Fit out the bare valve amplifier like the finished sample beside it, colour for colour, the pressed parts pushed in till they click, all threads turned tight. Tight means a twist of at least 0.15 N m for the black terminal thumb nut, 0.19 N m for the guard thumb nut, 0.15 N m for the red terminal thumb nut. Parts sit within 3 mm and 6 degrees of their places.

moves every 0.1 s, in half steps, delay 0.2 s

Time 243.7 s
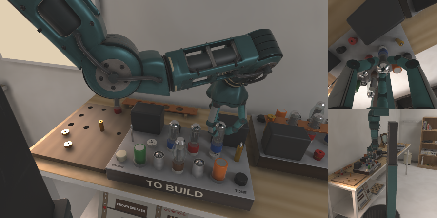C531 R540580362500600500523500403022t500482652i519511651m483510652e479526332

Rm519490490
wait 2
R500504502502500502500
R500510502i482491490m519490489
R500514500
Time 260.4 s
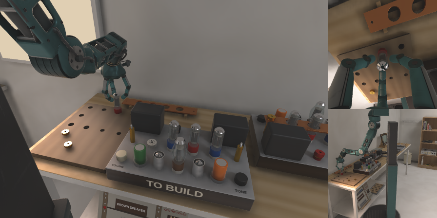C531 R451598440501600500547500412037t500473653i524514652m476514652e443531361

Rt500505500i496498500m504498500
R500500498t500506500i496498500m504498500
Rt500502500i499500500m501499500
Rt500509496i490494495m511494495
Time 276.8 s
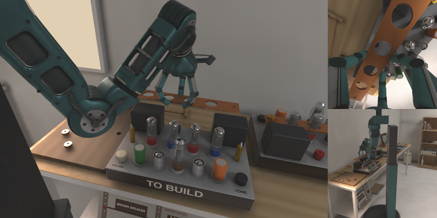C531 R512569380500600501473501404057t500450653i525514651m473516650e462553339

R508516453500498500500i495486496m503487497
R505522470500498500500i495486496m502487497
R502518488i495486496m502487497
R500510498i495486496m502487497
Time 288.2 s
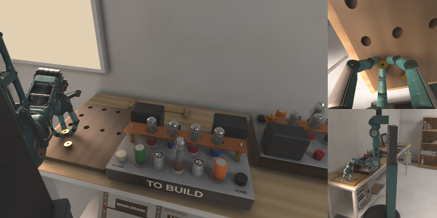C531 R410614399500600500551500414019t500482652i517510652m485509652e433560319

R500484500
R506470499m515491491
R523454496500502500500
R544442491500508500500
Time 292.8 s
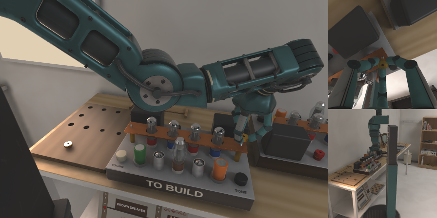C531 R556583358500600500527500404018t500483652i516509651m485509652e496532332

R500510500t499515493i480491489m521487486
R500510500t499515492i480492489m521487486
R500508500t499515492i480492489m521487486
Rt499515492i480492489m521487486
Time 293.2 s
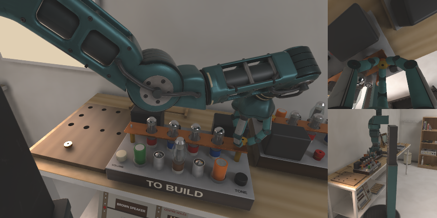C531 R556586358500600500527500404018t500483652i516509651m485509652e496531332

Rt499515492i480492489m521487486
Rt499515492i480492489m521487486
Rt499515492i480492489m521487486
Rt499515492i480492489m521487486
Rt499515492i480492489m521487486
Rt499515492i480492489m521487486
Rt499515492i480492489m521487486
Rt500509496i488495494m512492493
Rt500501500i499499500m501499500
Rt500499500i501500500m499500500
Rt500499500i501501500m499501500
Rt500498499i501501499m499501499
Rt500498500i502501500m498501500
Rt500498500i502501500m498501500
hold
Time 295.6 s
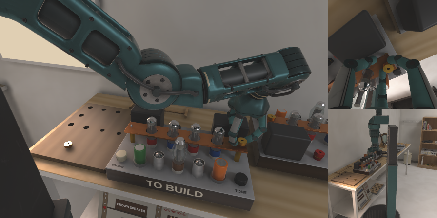C531 R555587362500600500527500404030t500477652i520511652m479512652e495533334

R492502458i495497499
R508500477i494497499
R529498498i495497499
R541500512i499499499
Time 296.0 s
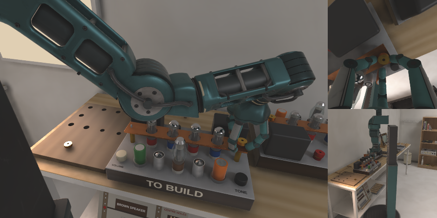C531 R553588355500600500527500404031t500477652i523513653m480511652e492535330

R548500516i501500500
R534500514t500506498
R507500517t500506498
R480500525t500501500
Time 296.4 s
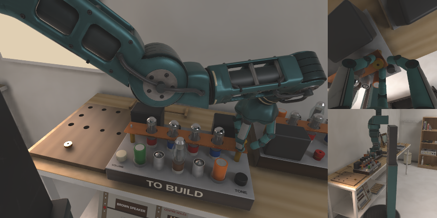C531 R559588356500600500528500404031t500473653i519511652m480511652e499528331

R464498533
R462500533
R473500514
R482502487
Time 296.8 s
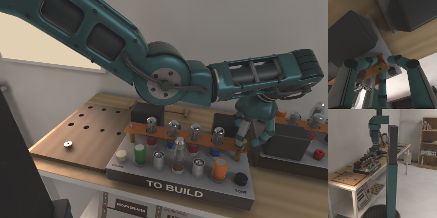C531 R558587360500600500527500404032t500477652i520511652m476514653e497530333

R488502462
R490502450
R491502456
R505498479i495497498
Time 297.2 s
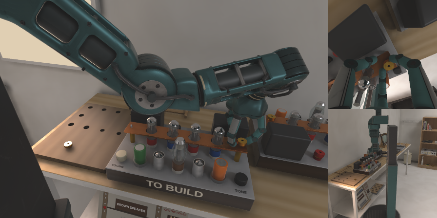C531 R554587360501600500528500404033t500477652i524514654m480512652e493534332

R528498500
R543500513i499499500
R550500516
R536502514
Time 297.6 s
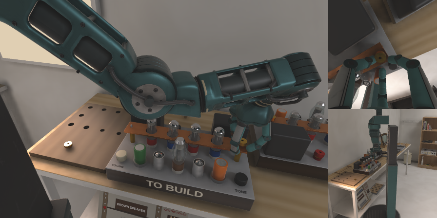C531 R554588354499600500528501404030t500475653i520511652m480511652e495533330

R507500517t500505498i501500500
R480498525t500501500m499500500
R464498533
R462500533
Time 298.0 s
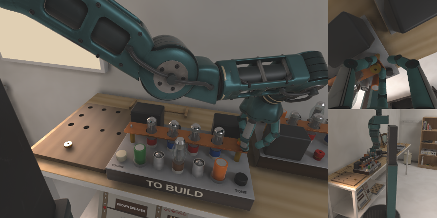C531 R561588357499600500527500404029t500477652i520511652m480511652e500526332

R472500512m504497499
R482502485
R488502462
R489502452
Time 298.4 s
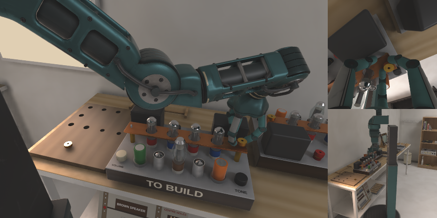C531 R555587362500600500527500404031t500477653i521512652m479512653e494533334

R492502458i495497499
R507498479i494497499
R528500500i497498499
R543500513i499500500
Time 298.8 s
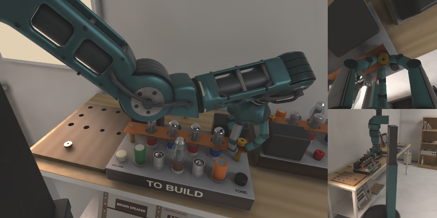C531 R553588354500600500527500404031t500477653i522513653m480511652e492535330

R548498514
R534500514t500505498i501501500
R507500519t500505498
R480500525
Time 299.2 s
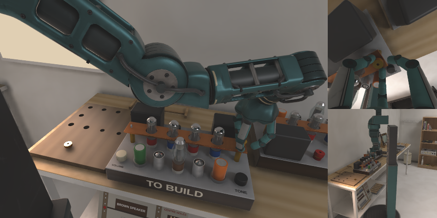C531 R559587356500600500528500404032t500473654i519511652m480512652e499528331

R465498531t500500501
R463500531t500499500
R473502514
R484502487
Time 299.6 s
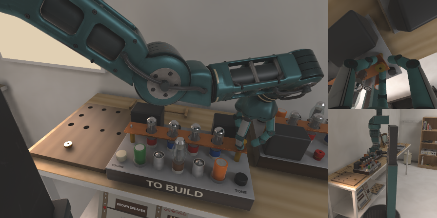C531 R558587360500600500527500404032t500477652i520512652m476514654e497530333

R488500462
R487502451
R490502458i495497499
R507498479
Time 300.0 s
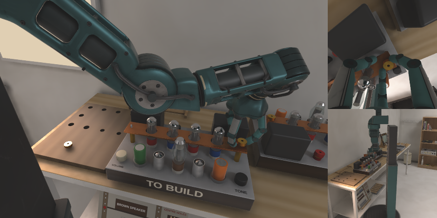C531 R554587359501600500528500404033t500476652i524514653m480512653e493534332

R531498499m499500500
R543500513
R548500516t500502500i501500500
R534502514t500506499
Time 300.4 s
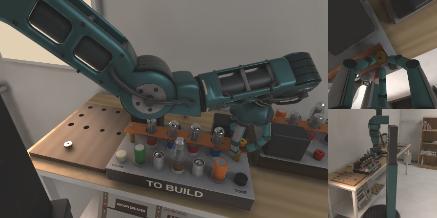C531 R555588354499600500528501404031t500474653i520511653m480511652e495533330

R505500519t500506499
R480498527t500502500
R465498531
R463500531t500499500
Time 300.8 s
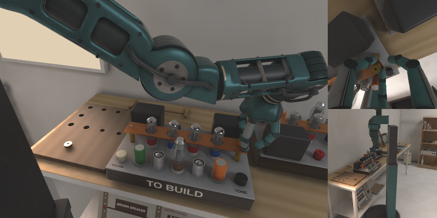C531 R561588358499600500527500404030t500477652i520512653m480512652e500526332

R474502512t500499500m505497499
R484502485m502499499
R488500462
R487500451
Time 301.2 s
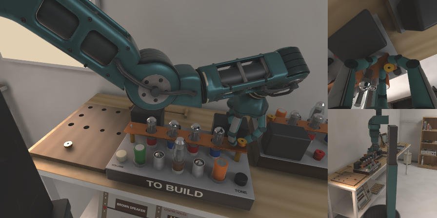C531 R555587362500600500527500404031t500477652i521512653m479512653e495533334

R492502458i495497498
R507500479i494497498
R529500498i497498499
R532500513i499500500
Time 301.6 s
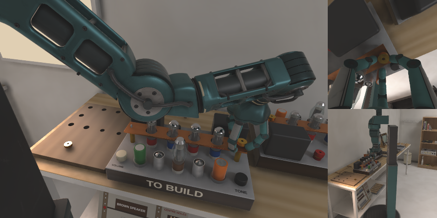C531 R553588354500600500527500404031t500477653i522513653m480512652e492535330

R519498523
R503500519i501501501
R496502510t500503499
hold
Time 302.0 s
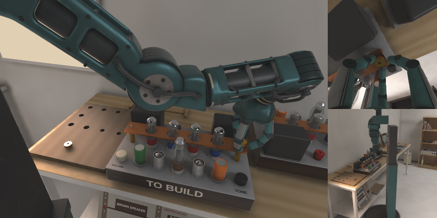C531 R557587356500600500528500404031t500474653i520511652m480512652e497531331

hold
hold
hold
Rt500499500
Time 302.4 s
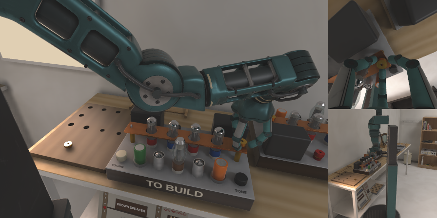C531 R556588357500600500527500404030t500477652i521512653m480512652e496531332

hold
R498498500
R498498500
hold
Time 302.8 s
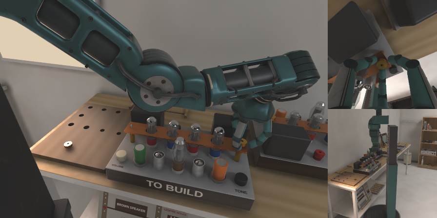C531 R557588358500600500527500404030t500476652i521512653m480512652e496532332

R502500500
R513500508
R520498515
R502498523
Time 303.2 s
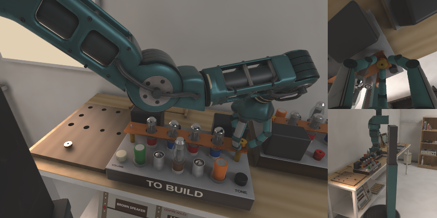C531 R556588358500600500527500404031t500476652i521512653m480512652e496531332

R481498527m503498500
R473500516m506497499
R479500495m506497499
R482502471m502499499
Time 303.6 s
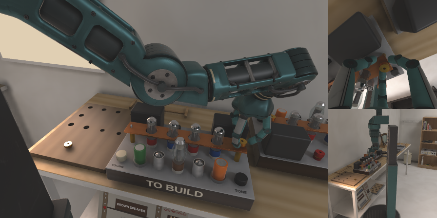C531 R557587361500600500527500404034t500476652i521512653m476514653e497530334

R487502455
R491502454i496498498
R501500470i494496497m499501500
R522498491
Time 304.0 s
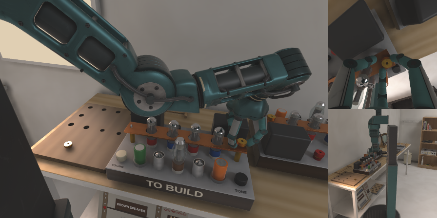C531 R554587358501600500528500404034t500476652i525515654m481511652e493535331

R539500508i499500500
R546500515t500502500
R542500515
R518500517t500506498
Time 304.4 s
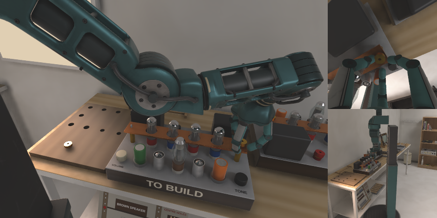C531 R556587355499600501528501404033t500472654i520511652m480512652e496531330

R488500522t500503499
R469498530t500501500
R460498534t500499500
R468500521m504497499
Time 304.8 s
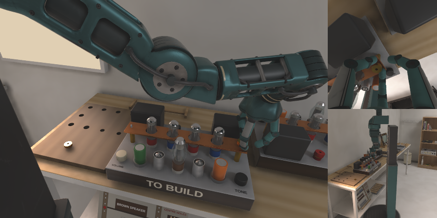C531 R561587358500600500527500404031t500477652i520512652m478513652e500527332

R480502497t500499500m505497499
R487502470m502499500
R487502453
R491502454m499500500
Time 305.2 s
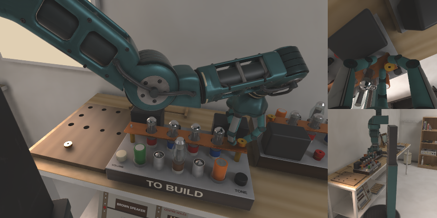C531 R554587362501600500527500404031t500476652i521512653m479512652e494533334

R499500469i495497498
R520498491i497498499
R539500508i499500500
R548500516
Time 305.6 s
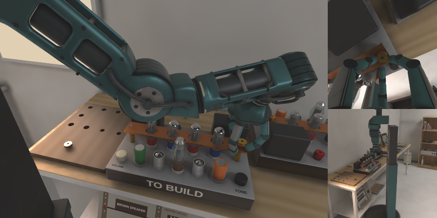C531 R553587354500600501527500404031t500476652i521512653m480512652e493535330

R542500515t500505499
R518500517t500506498
R488498522t500503499
R469498530t500501500
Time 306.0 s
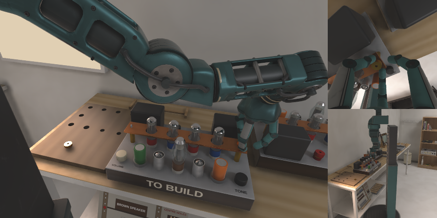C531 R561587356500600500528500404031t500475653i520512652m480512652e500526331

R460500534t500499501
R468500521m504498499
R480500497t500499500m504497499
R487502470m501499500
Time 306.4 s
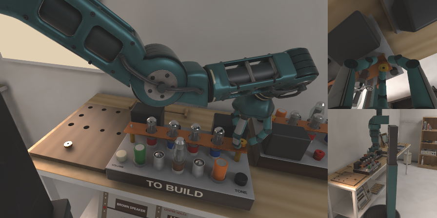C531 R556587361500600500527500404032t500477652i520512653m476514653e496531334

R487502453
R491502454
R499500469i495497498
R520498491
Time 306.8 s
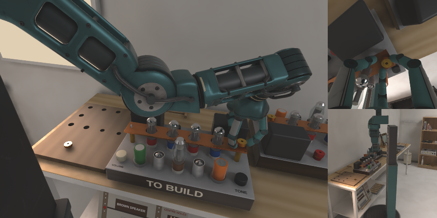C531 R554587358500600500528500404034t500476652i525514654m480512653e493535331

R539500508
R548500516i500500501
R544500515t500505499i500500501
R518500517t500506498
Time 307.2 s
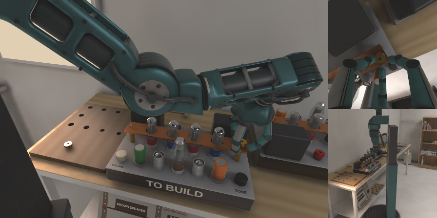C531 R556587355499600501528501404033t500472654i520512652m480512653e496531330

R488498522t500503499
R469498530t500501500
R460500534t500499500
R468500521
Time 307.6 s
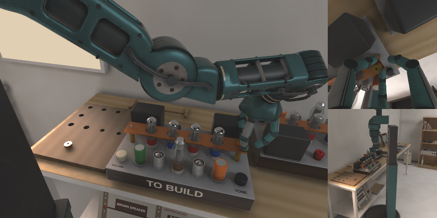C531 R561587358500600500527500404030t500477652i520512653m478512653e500527332

R480500497m504498498
R487502470i500500499
R487502453m501500500
R491502454
